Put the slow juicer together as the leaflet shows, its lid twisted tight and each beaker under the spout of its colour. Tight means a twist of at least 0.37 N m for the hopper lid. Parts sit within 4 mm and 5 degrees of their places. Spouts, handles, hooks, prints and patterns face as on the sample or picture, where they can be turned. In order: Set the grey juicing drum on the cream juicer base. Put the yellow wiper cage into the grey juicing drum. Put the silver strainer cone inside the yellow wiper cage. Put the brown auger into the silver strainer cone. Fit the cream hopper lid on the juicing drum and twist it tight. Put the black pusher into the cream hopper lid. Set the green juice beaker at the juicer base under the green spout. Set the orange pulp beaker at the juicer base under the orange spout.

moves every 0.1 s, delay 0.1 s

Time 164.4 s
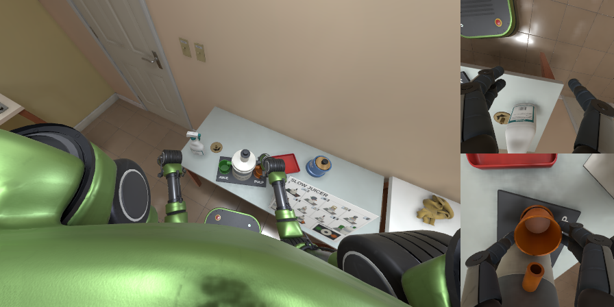C564 R550722332500600499521499402064t500460645i512540647m488541647e559654230 L421709327500600500407500537103t500560646i512440647m488440647e456651236

Rt500503500i500497500m500497500
Rt500499500i500501500m500501500
Rt500498500i500502500m500502500
Rt500497500i500503500m500503500
Rt500496500i500504500m500504500
Rt500492500i500507500m500506500
Rt500494500
Rm500503500
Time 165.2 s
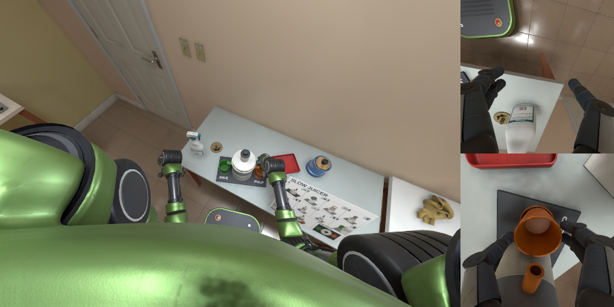C564 R550722332500600499521499402075t500453645i512545647m488546647e559654230 L421709327500600500407500537103t500560646i512440647m488440647e456651236

Ri500501500
R500498500
R500493500
R501487500
R506479498
R514473497
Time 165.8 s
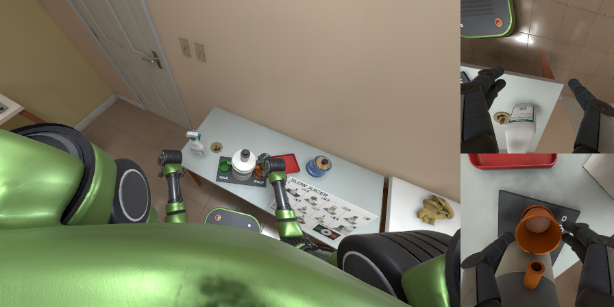C564 R550720332500600499521499402079t500451645i512547647m488547647e559654230 L421709327500600500407500537103t500560646i512440647m488440647e456651236

R524471497
R533471500500502499500t500496500i500504500m500504500
R535466510500505499500t500489500i500511500m500511500
R534459521499507499500i500511500m500511500
R530455526500507500500
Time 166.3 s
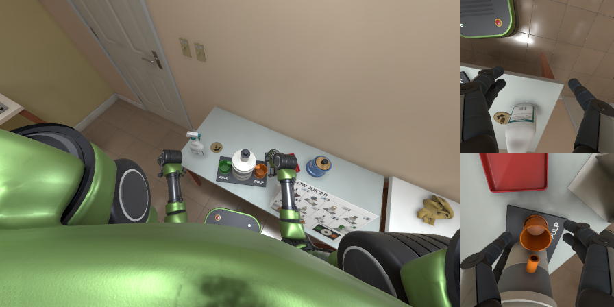C564 R560708333500600499519499402087t500448645i512551647m488551647e559654230 L421709327500600500407500537103t500560646i512440647m488440647e456651236

R526457525500506500500t500497500
R520467518500504500500
R513476512500503500500
R507487505
hold
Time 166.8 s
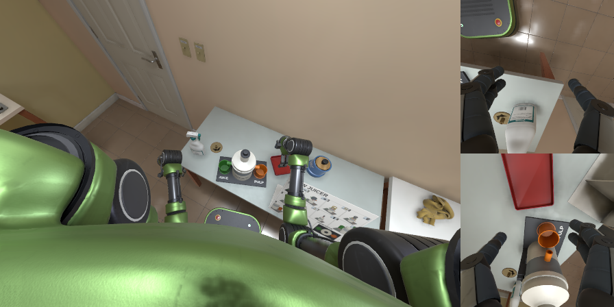C564 R571692342500600499511499401102t500440645i512559647m488559647e560653242 L421709327500600500407500537103t500560646i512440647m488440647e456651236

hold
hold
hold
hold
hold
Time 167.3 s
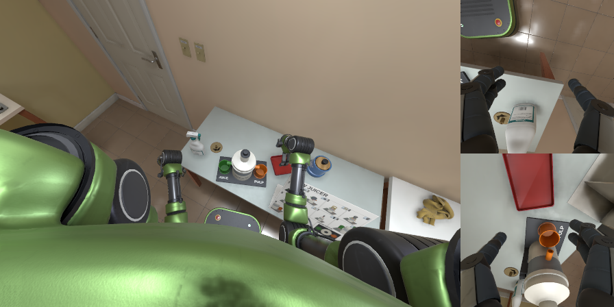C564 R572691343500600499510499401102t500440645i512559647m488559647e560653243 L421709327500600500407500537103t500560646i512440647m488440647e456651236

hold
hold
hold
hold
hold
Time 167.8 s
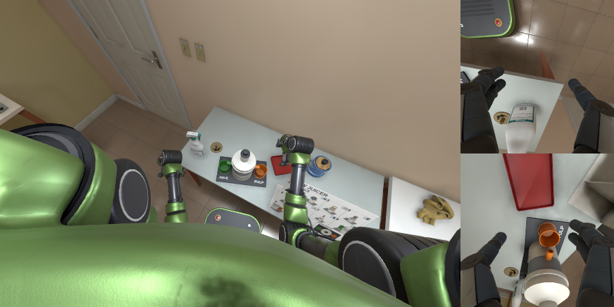C564 R571691343500600499510499401102t500440645i512559647m488559647e560653243 L421709327500600500407500537103t500560646i512440647m488440647e456651236

done
